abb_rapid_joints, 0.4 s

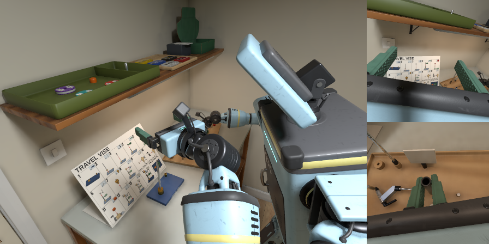R joints -10 58 20 102 -114 40 -8, 451 -552 76, 77 7 -64, 9 -100 0, 14. L joints 95 52 -46 132 56 -53 -133, 450 105 526, 73 -67 -7, -68 -74 1, 110. Torso joints 495. Base. Camera 310 551 782, 14 -87 -48, -99 -15 -4
T_ROB_R: MoveAbsJ [-10.1,57.8,20.4,102.2,-113.6,40.2,-8.5], vmax, fine, tool0;
T_ROB_R: g_MoveTo 14.5;
T_ROB_L: MoveAbsJ [94.9,52.0,-46.4,132.4,56.1,-52.9,-132.8], vmax, fine, tool0;
T_ROB_L: g_MoveTo 110.0;
Set_torso [494.7];
Set_base [0.0,0.0,0.0];

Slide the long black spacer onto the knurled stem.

T_ROB_R: MoveAbsJ [-12.2,60.3,27.1,106.3,-112.1,45.6,-5.2], vmax, fine, tool0;
T_ROB_R: g_MoveTo 0.0;
Set_base [-0.2,0.0,0.0];
